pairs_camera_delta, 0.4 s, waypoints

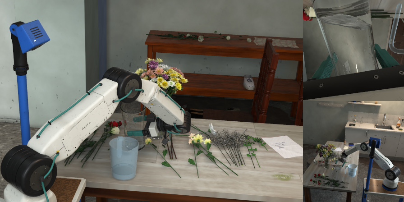R -81 111 2050, -93 9 35, -23 58 -78, 89. Camera 1000, 3 -93 -37

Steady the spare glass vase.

position x=-1 y=+8 z=+3 rotation rx=-11.3 ry=-1.0 rz=+2.4 grip=-10
